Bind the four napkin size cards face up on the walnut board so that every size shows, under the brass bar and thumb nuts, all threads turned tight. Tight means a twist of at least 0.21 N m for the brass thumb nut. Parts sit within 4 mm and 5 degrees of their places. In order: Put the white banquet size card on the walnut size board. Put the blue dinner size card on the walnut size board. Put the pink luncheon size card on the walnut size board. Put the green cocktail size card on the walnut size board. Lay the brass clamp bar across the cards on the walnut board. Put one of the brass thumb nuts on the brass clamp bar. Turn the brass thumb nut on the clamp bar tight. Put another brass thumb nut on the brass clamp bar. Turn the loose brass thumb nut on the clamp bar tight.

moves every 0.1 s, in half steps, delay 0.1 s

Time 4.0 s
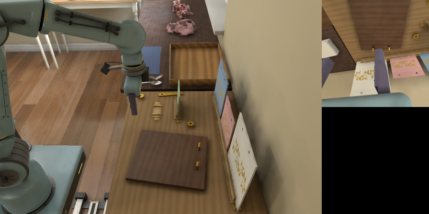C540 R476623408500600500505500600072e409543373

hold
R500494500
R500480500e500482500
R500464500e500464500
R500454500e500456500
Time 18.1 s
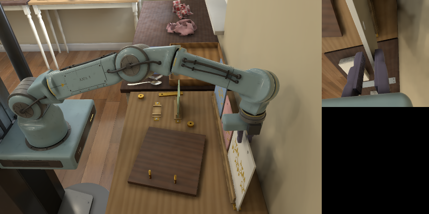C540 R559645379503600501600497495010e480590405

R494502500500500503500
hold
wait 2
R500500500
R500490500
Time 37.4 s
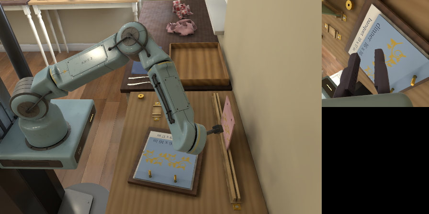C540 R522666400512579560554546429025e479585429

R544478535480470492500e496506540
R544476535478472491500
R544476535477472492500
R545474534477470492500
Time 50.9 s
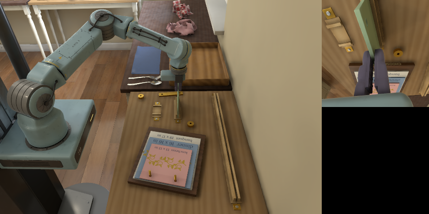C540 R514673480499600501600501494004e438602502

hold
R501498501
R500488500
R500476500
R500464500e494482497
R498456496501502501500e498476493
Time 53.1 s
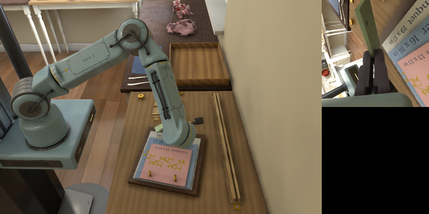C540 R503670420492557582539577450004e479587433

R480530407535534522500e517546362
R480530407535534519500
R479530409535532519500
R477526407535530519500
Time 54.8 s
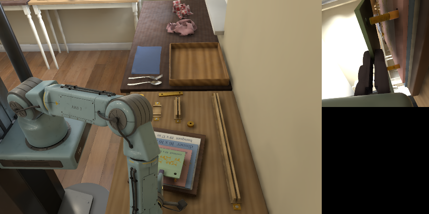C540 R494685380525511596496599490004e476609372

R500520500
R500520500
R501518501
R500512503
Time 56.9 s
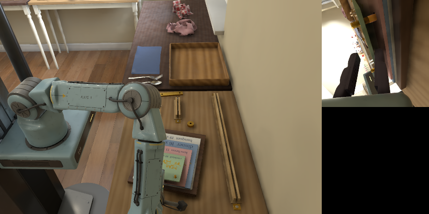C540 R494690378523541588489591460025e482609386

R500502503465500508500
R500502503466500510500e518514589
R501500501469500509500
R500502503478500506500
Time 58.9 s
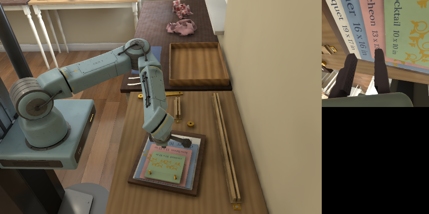C540 R496685413507593535485536408032e474619469

R510516606492494500500
R512512604492492500500
R509508604489492500500e420550579
R507506603489492500500e419554569
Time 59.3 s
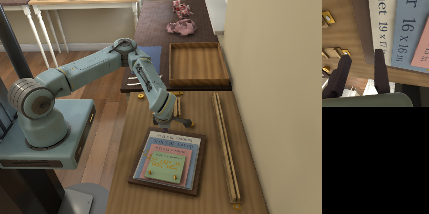C540 R499687436504596528490528405040e459628490

R505502606489492500500e420546559
R505500606490494502500
R502504606490494502500
R503502605490492499500
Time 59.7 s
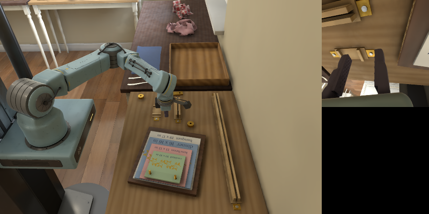C540 R500688459501598520495520402040e441638503

R503506605489492500500e439538527
R506510605489494500500e451542517
R510514603489494500500e459540511
R514516601489492500500e472538504
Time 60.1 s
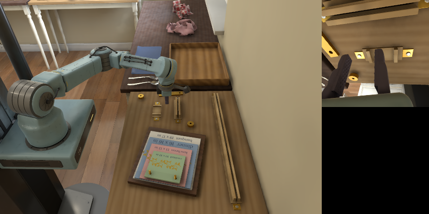C540 R501690482500599511500511401040e428646510

R519520597489492500500e489532498
R521522586490494499500e497506500
R520518566493496499500
R514510543496496499500
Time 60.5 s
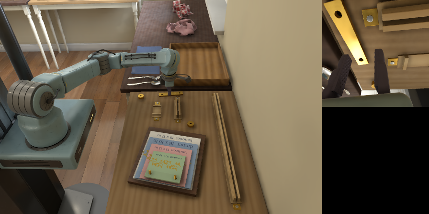C540 R505694502499600502505502400040e424651510

R509506520
R506502508
hold
hold
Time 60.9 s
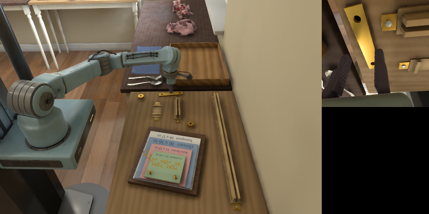C540 R506695506500600501506501400040e425652509

hold
R495496487
R489492473499502501500
R481486450497504500500
R475484427497506500500
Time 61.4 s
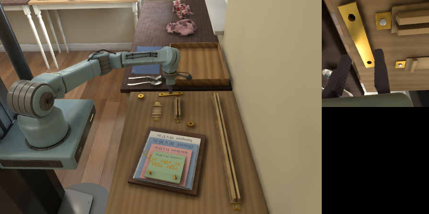C540 R505694502500600500505500400040e424650511

R473482409496508502500e496488504
R477482402494508503500
R483486396494508503500
R487488391494508500500
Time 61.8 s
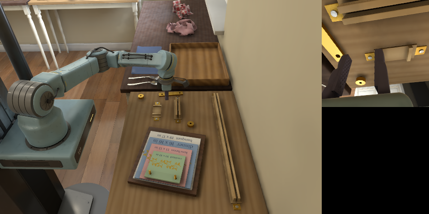C540 R500691485499600498500498400040e423648511

R492492391494506500500
R495496391494506503500e542498482
R497500390494508503500e552502474
R498502391494508500500
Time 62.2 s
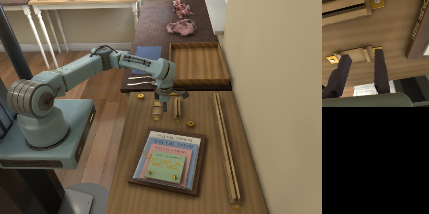C540 R498689461498600494496494400040e430645509

R495502391494506500500
R494500393496506502500
R491496393496508502500e560498460
R491490393494508500500e558498459
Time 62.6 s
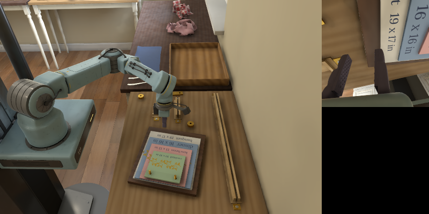C540 R497689437497600491490491401040e443644502

R490486394494506500500e559492454
R490482394496506502500e563486447
R490480394496506502500
R491482396496506499500
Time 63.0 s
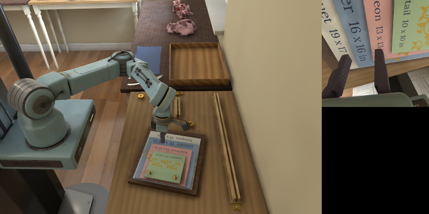C540 R495686414496599488485488402040e457642491

R493484394496508499500
R493486394496508502500e560490422
R491492393496506502500e555500418
R488500393496506499500e550508415
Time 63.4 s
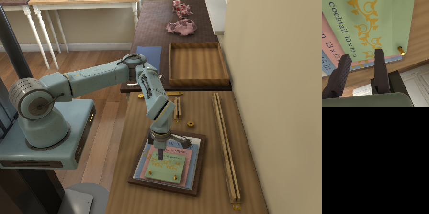C540 R493683391495599486480485403040e470638476

R488506396494506500500
R489510407494504500500
R491516434496504499500
R495520462
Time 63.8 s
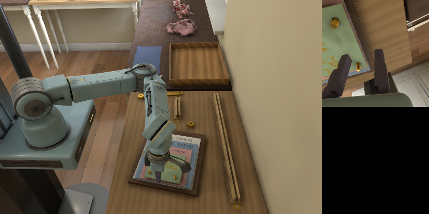C540 R490684368495598483476482405040e480640458

R498522484
R498520496
R500512500
R501504501
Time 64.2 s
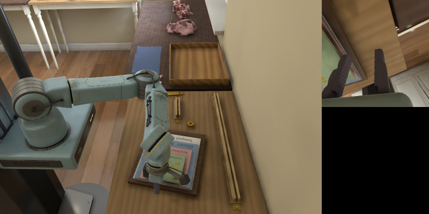C540 R489688363495598482475481405040e481644453

hold
hold
R501504501
R500506503
R500504503
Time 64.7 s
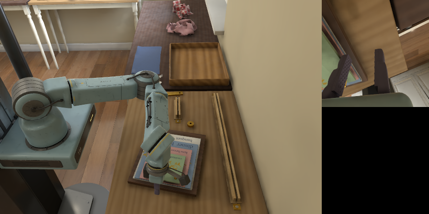C540 R490689363495598482475481405040e481645453

R500502503
R500500503
R500500503
R500500503
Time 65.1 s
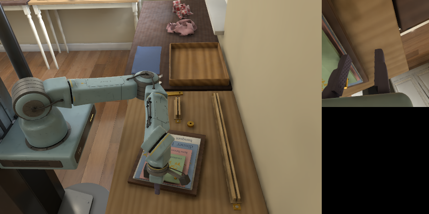C540 R490690364495598482475481405040e481645454

hold
hold
hold
R500492494
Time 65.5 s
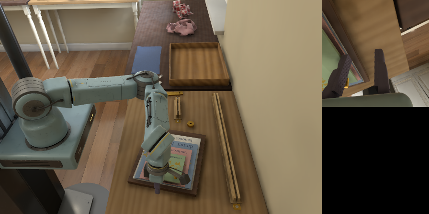C540 R490690364495598482475481405040e480645454

R497484492
R500474508e499486510
R504468537500498500500
R509480569501496499500
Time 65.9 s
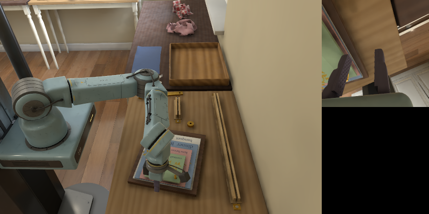C540 R490685365495598482475481405040e481643454

R511498593504494498500
R512504604506494500500
R510504606506494500500e450504582
R510504606504494498500
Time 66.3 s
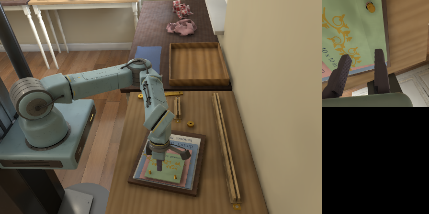C540 R492684386497599484479484403040e474640470

R510506606503494500500
R510506606506494500500
R510508606506494500500
R510508603506494500500e438510560
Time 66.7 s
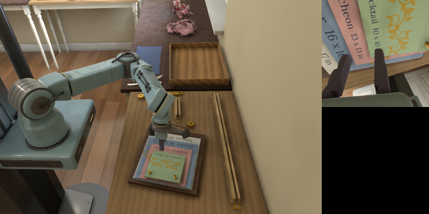C540 R494685409498599487484487402040e461641487

R512508604506492500500
R512508604504492498500
R510508606504494498500
R509508604504494501500
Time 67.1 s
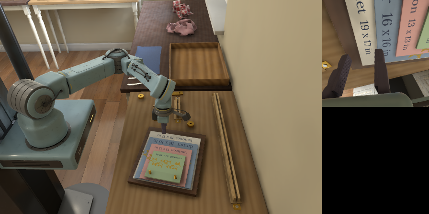C540 R497687432499600490489490401040e447643499

R509508604504492501500e444512533
R506506607504492498500
R505506606504494498500
R505506603506494500500
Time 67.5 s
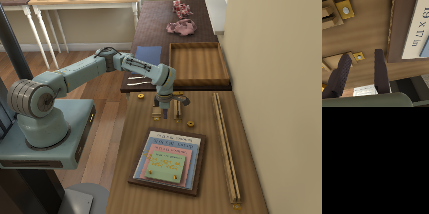C540 R498689456500600493494493400040e434645507

R506506605506492500500
R507506606506492500500e466512512
R510508606504494498500e473518508
R516514603504494498500e483518503
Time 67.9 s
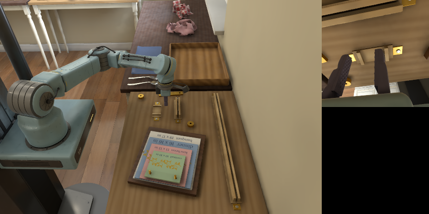C540 R500690479500600496499496400040e425646511

R519516600506492500500e493518499
R523518590504492501500
R524518580503494500500
R519514556503496497500
